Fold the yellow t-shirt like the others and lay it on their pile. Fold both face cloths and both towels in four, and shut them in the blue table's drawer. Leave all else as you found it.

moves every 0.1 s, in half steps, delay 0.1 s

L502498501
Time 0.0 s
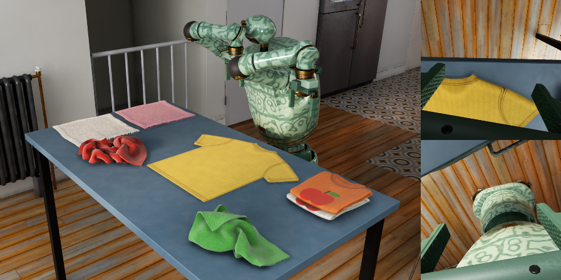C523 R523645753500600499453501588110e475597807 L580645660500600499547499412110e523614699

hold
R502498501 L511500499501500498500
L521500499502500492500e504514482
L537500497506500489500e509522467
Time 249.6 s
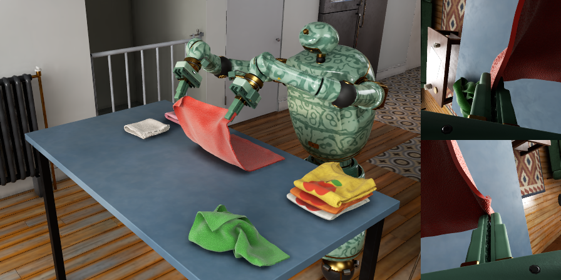C523 R467632651468569435445431454003e507627749 L510635603447572455555570546003e608619628

R543526535508504494500 L524522518506500494500
R550510539506502494500 L540508532504500495500
R554502541506500496500 L551500537504500495500
R552500542504498495500 L554500541504500495500
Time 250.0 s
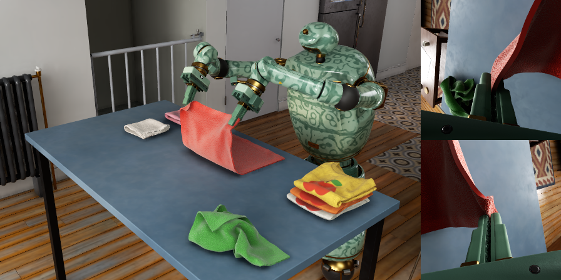C523 R476637658468573440442435452003e503629757 L516639608450576458558566549003e613619624

R550502541504498495500 L552502542504500495500
R550504541504500495500 L552504542504500495500
R552508542504500495500 L552508540504500495500
R550514541506500494500 L552512540506500496500e528506484
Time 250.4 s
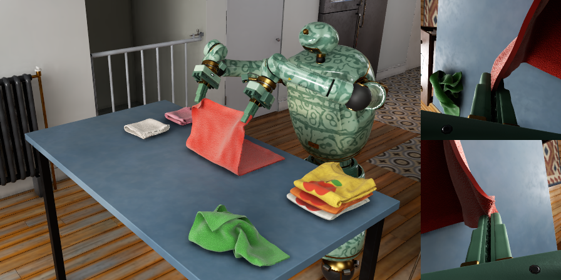C523 R485638666470575441440437450003e501629763 L525640615452578459560563550003e619618621

R548524539 L549522537506500496500
R547530536504500495500 L546530534504500495500
R543534535504500495500 L542536532504500495500
R541538534504498495500 L540538534504500495500
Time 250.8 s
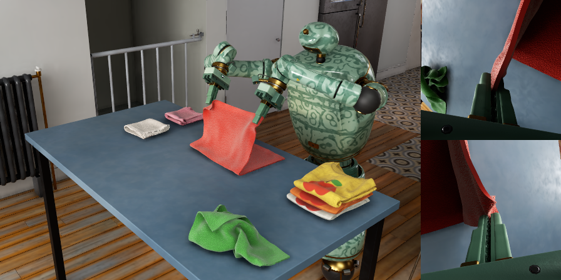C523 R495643674472578443438440449003e500632770 L536645623454580462561560552003e625620618

R540542534504498495500 L538542531504500495500
R538544533504500493500 L537542529504500493500
R536546531506500494500 L537544529506500494500
R535548528506500496500 L535546528506500494500
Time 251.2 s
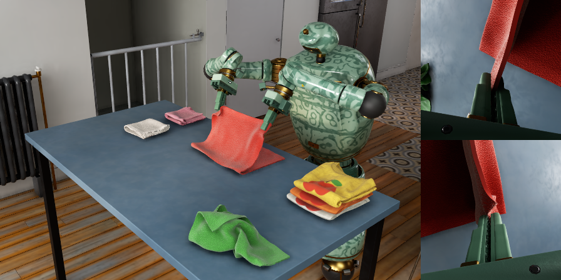C523 R505653682476580446436445447003e499638776 L545655630458583464564556553003e630624615

R534550526504500495500 L530550524504500495500
R530550524504500495500 L526550523504500495500
R521544519504500495500 L521542519504500495500
R515532513503500497500 L515530513503500497500
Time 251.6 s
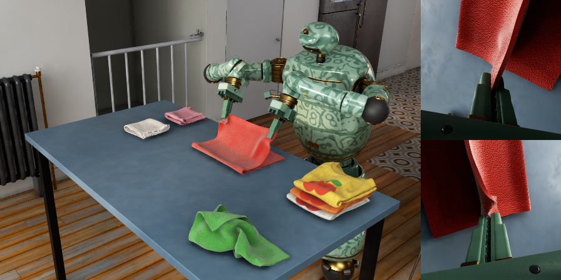C523 R511664687478583448434448445003e499643780 L551666636460585466565552555003e632629614

R508516507 L506514506
R504504501503500499500 L503504503503500499500
L502500501
hold
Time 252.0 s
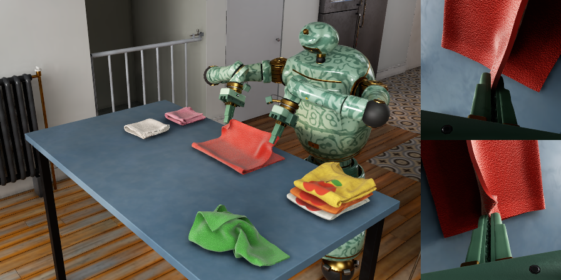C523 R512667688480584449433450445003e499644780 L552669637461586468566550556003e632630613

hold
R504504506499500502500 L503504505497500501500
R508512509498500506500 L508510509497500503500
R512520514498502508500 L513518513496500505500
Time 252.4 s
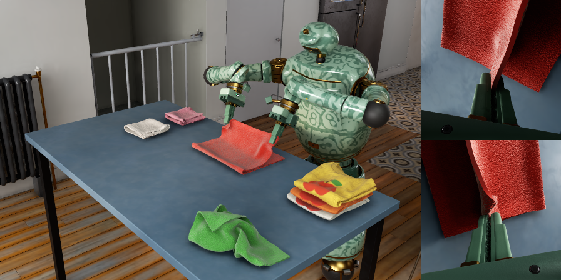C523 R513668689479583449434449445003e499645781 L552670637461586467566551555003e632631613

R517524518497502510500 L516522516494500506500
R519528519496504511500 L518526516493500508500
R517528518496504513500 L518526516493500510500e509502497
R517526518498504514500 L516526516493500508500e504488499
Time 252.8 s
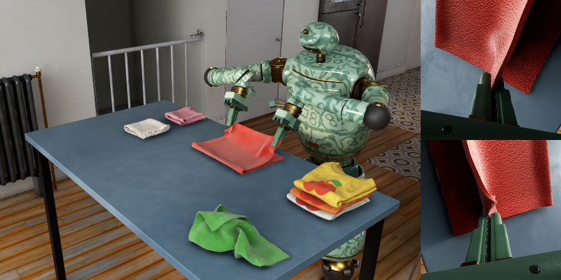C523 R516674692471580447437443448003e500647783 L556675640456582463562557553003e634633613

R517526520500506513500 L515524518493500508500e503488499
R514522515501506511500e497482495 L512522514494500506500e499490502
R509516511501504509500e497462497 L510516509496500505500e498492499
R504506508500502506500e496470499 Le500496500
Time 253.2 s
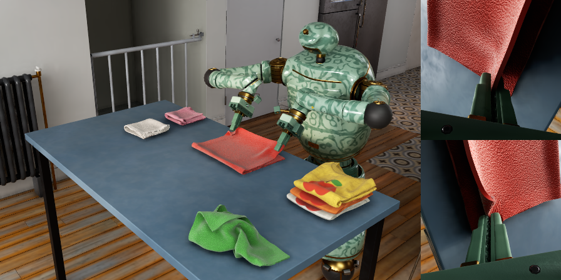C523 R519679695462577448441437450003e499644783 L558680643452577459559563550003e634630613

Re498490499 L503502503499500502500
hold
hold
hold
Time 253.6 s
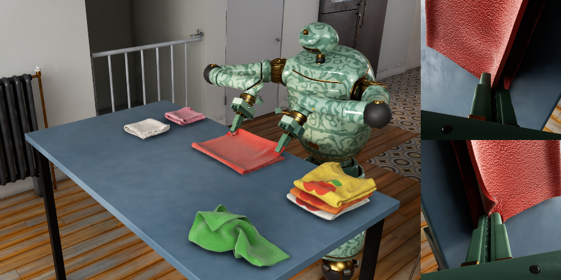C523 R519680696460576448441436451003e499643783 L559681644451577459559564550003e634630613

L500498500
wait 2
R502496501500500500515 L502496501497500501515
R502494501 L502494501e499486502
L500494500500500500500e502486501
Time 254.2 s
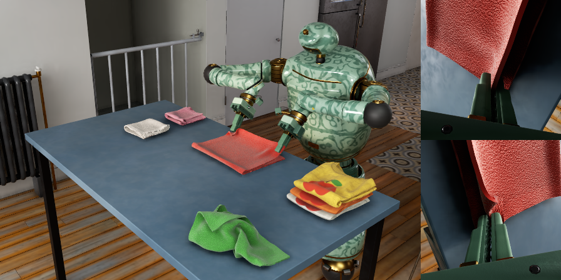C523 R519680696460576449441436451018e499643783 L559680643451576458558565549018e634629613

Le502492501
hold
hold
hold
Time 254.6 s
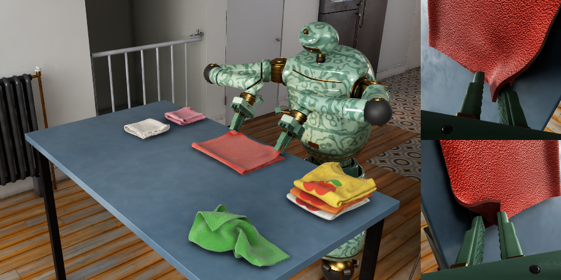C523 R519679696460576449441436451018e499642783 L559680643451577459558564549018e634628613

hold
R506496508 L510498503
R510494514 L518494508e506484500
R511486518 L525486512501500498500e508470502
R508476520503500497500 L525478512503500497500e515470500
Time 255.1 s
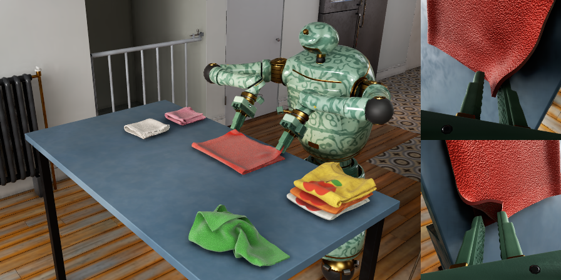C523 R521678698460576448441436451018e499642784 L562679645451577459559564550018e635625613

R506468514507500492500 L520468509506500494500
R503462509509500490500 L513462506507500490500
R500460506507500490500 L505460504508500488500
R499460504507500490500 L503462505507500490500
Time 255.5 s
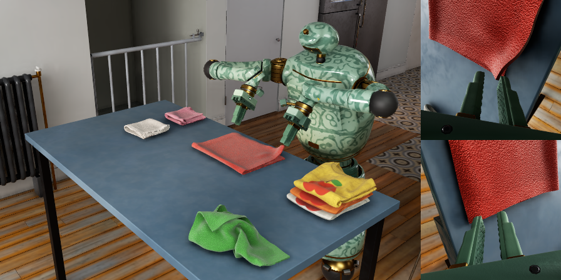C523 R522671701466581453437443447018e499637785 L565671646456582463563558553018e637620614

R497466501507500492500 L503468503506500494500
R500476500 L503476503504500495500
R499488502 L502486501
hold
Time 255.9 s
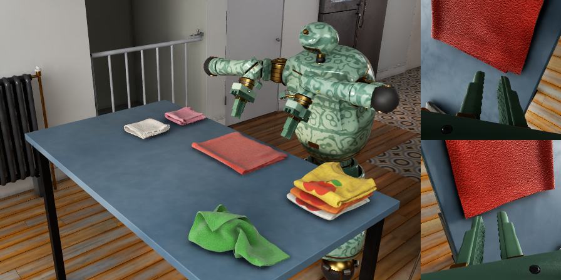C523 R521665701469584455435447445018e499634785 L565666647459585466565553554018e638617614

hold
hold
R502498501501500498500
hold
B501499501
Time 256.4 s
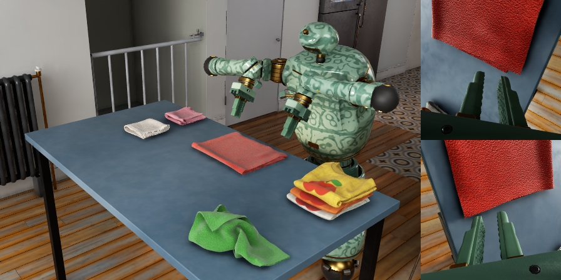C523 R521665701469584455435447445018e499634785 L565666647459585466565553555018e638617614

B504498503
B507496506
B509494509
B512493511
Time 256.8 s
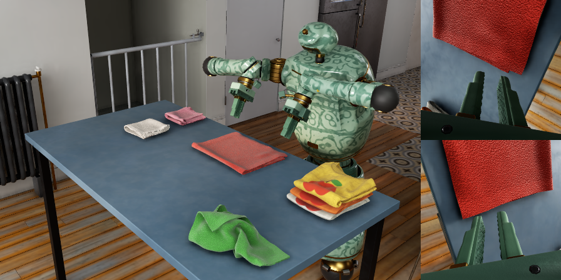C523 R520665700470584455436447445018e497634783 L564666646460585465564553555018e638617614

B514492513
B516491514
B517490516
B519489517
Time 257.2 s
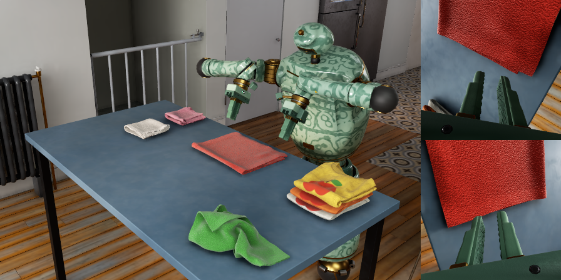C523 R515665693472584454438447442018e487634774 L562666641461585463562553558018e636617612

B520488518
B521488519
B521488519
B521488519
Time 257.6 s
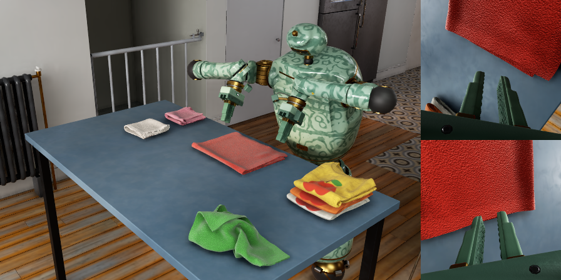C523 R509665685474584453441447439018e479634766 L559666635463585462559553561018e635617611

B520488519
B519488518
B518489516
B517490515
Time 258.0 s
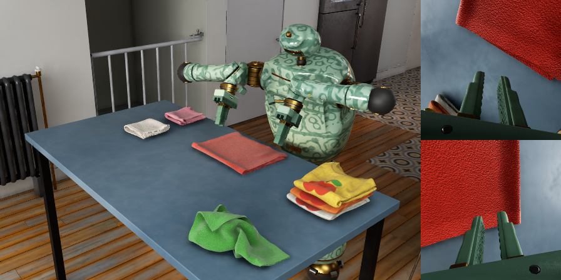C523 R503665675477584451445447435018e467634753 L555666628465585459555553564018e632617608

B515492513
B512493512
B510494509
B507495507
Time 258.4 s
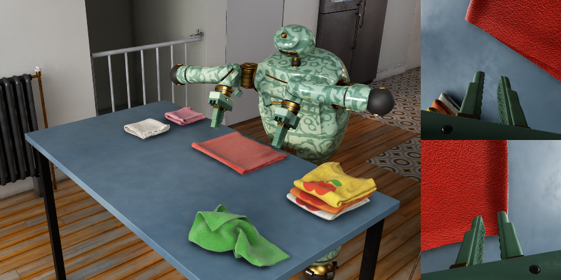C523 R500665668479584450447447433018e461634745 L554666624467585458552553566018e631617607

B505497504
hold
hold
hold
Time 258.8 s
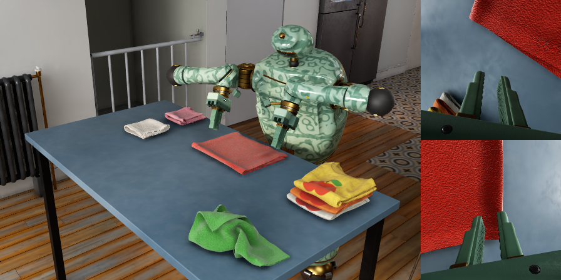C523 R498665666479584450448447433018e459634744 L553666622467585458552553567018e631617606

hold
hold
R502496494502494501514 L503496503501506498514
R504494487506488500500 L504494508500516494500
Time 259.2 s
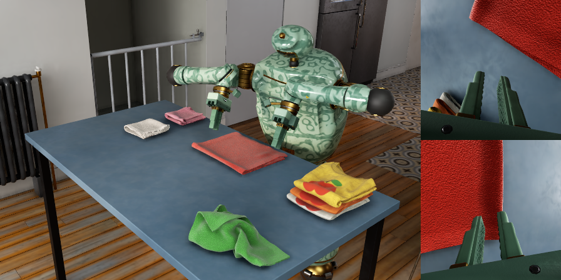C523 R499665666480584450449448432031e459634743 L553666623467585458553553566032e632617606

R507490477508482501500 L505494510501524492500
R510490470510478501500 L506494513501530490500
R510490468513474500500 L508492513500532487500
R510492470515474500500 L508492513500534487500
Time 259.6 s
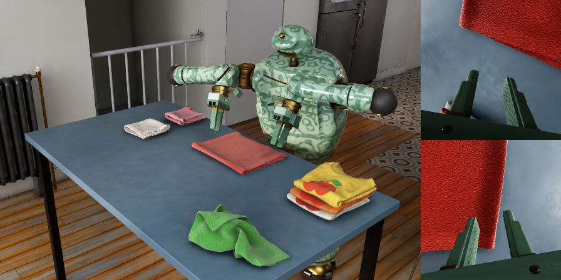C523 R500663660488588455461454420032e461632738 L554665625466588466570548553032e635616606

R509492471513474500500 L508494515502534488500
R512492470512474502500 L508496513502532488500
R512494470512474502500 L506496513500532487500
R511496472513474500500 L506496513500532487500
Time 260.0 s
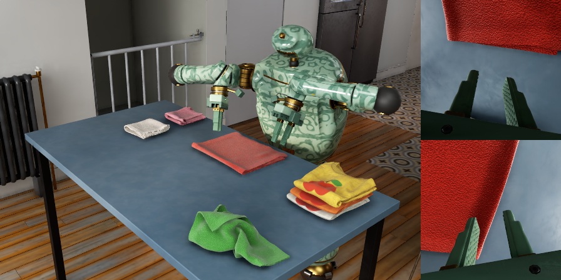C523 R503662653495592462478462410032e463629730 L556664628467591475585540534032e637616607

R510496474513474500500 L508498515502534488500
R510496474513476500500 L508498515502534488500
R512496475512476502500 L506498513502532488500
R512496475512474502500 L506498513500532487500
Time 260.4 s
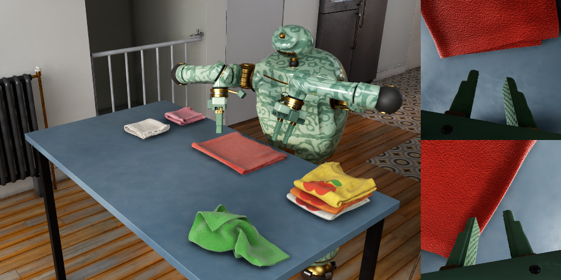C523 R505662647501596471496471404032e467626723 L557664631470594484594532512032e638615607

R512496475513474500500 L506500514500534487500
R514498475513474500500 L506500514502534488500
R514498477512474502500 L505500512502532486500
R514500475512476502500 L505500512500532487500
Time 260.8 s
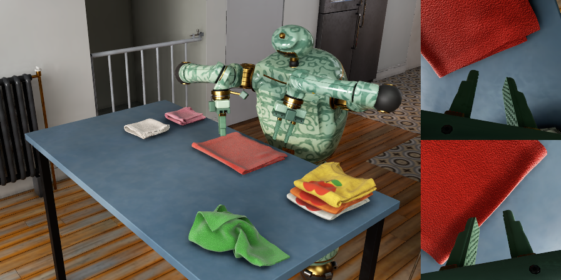C523 R507661643505598480513480403032e470624717 L558664633475596490597524491032e637615607

R517498472510476501500 L504500514497532489500
R523500468508476502500 L503502516497532491500
R529506461507478504500 L503504518494532492500
R533510456504478506500 L500508519494530494500
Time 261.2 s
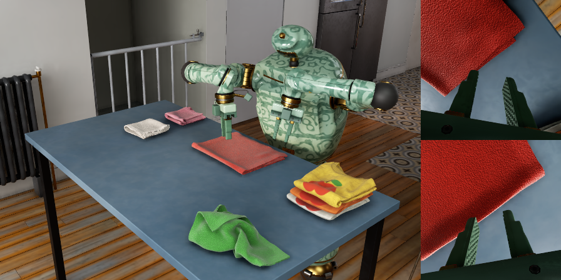C523 R512662635506599490533489406032e480620705 L559664636482598494592515465032e633612608

R536514455504480506500 L500512521493528496500
R535518457504480506500 L498516520493528496500
R536520459503480505500 L498518520493528496500
R536522459503480503500 L498520520491528495500
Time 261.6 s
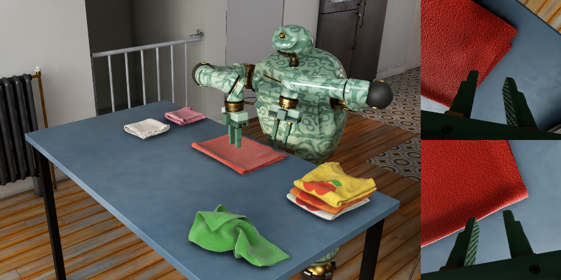C523 R519665626504600494546493411032e488620697 L558667640484598493584510447032e630612608

R533526464504478506500 L496520520491530495500
R529528469504476506500 L497522516492532493500
R519530479503480505500 L498528512494530494500
R510534489503484503500 L499534510495524496500
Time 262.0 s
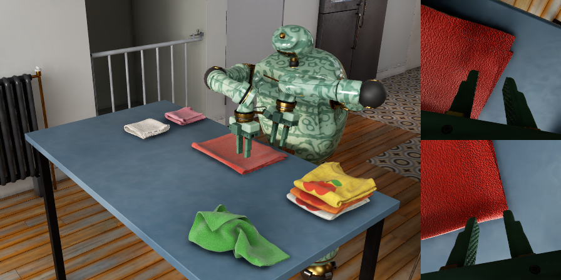C523 R526672618501600499561499421032e502622687 L557673644487599490569502427032e624612608

R504546495501490503500 L498544508496514499500
R501554496 L499550504
R501546498 L497544501
R500532500 L497532501
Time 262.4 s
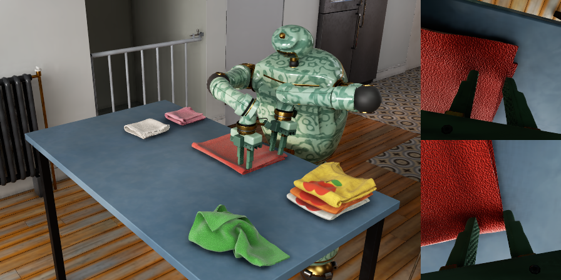C523 R526683617500600500565500424032e503628686 L557683644487599489564500423032e620616607

R499516502 L499516502
R499506502
hold
hold
R497504503500500500492 L499504504500500500492
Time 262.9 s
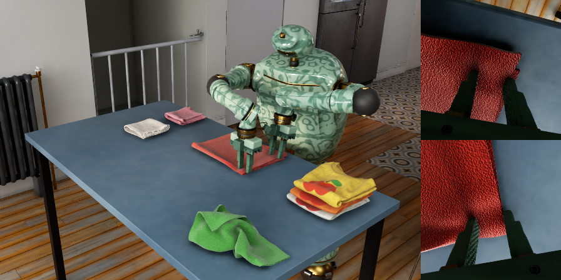C523 R526684617500600500564500424031e503629686 L557685644486598489564500423032e620617607

R496504505 L496504505
R496504505
hold
hold
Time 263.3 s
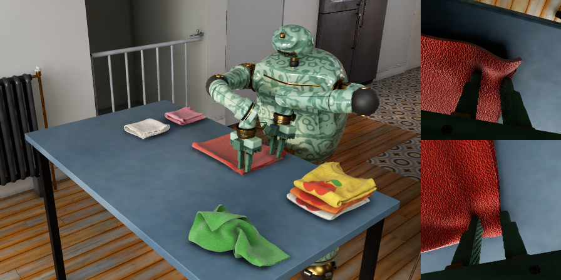C523 R526684618500600499565499424024e502629686 L556685645486598489564500423025e619617607

hold
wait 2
R496504505502500501493 L496504505500500500492
R494504506 L496504507
L496504505
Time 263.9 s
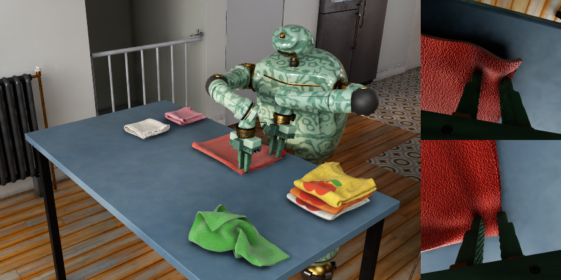C523 R525684618500600500565500424018e501629687 L556685646486598488564500423018e618617607

L499504502503498499491
hold
L499504502500500500505
hold
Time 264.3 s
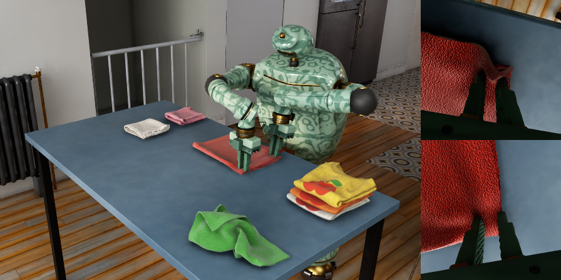C523 R525684618500600500565500424018e501629687 L555685646487598489564500423019e618617607

L500504500500500500497
hold
hold
hold
R494506506500500500491 L496504505501500498491
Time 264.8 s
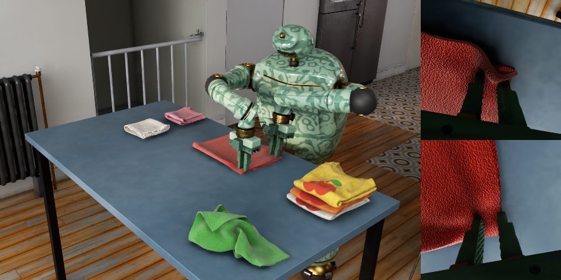C523 R525684618500600500565500424018e501629687 L555685646486598489564500423017e618617607

R490506511500500500491 L493504508501500498491
L495506509500500500495
R494506504500502500495 L498506506502500501495
hold
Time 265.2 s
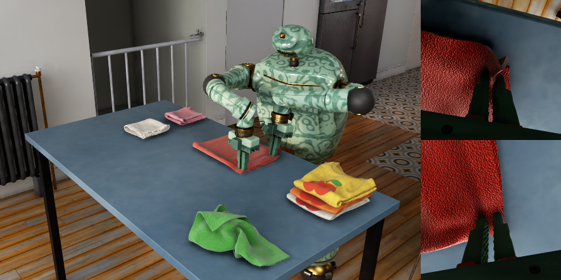C523 R524684620500600499564499423000e499629688 L554685647486598489564500423006e616617608

R497504501502500501500
L502504501
hold
hold
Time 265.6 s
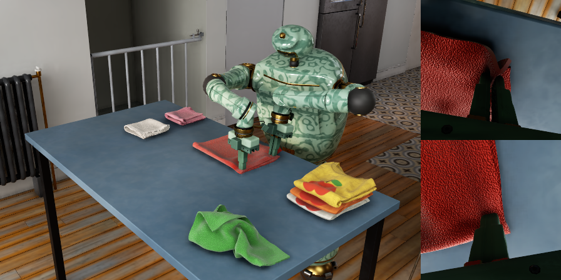C523 R524684620500600500564500424000e499629688 L554685647486598489564500423005e617617608

R497490501 L502504501500498500490
R497476501
R498480499
L502504501501500498500
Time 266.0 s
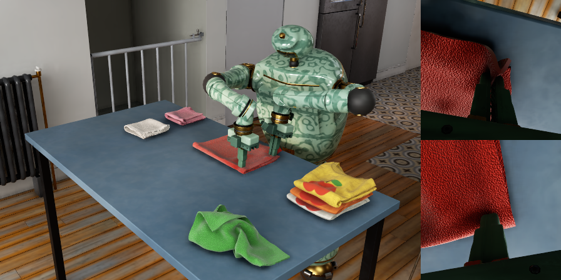C523 R524681620500600500564500423000e499627688 L554685647486598489564501423004e617617608

R502498501
hold
hold
hold
R498498508500500500540
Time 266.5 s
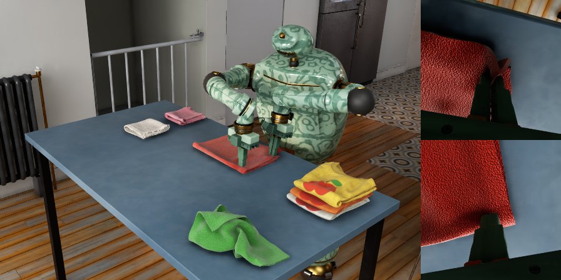C523 R524681620500600500564500424000e500627688 L554685647486598489564500423004e616617608

R496496513500500500540
R495494515500500500539
R495496515
hold
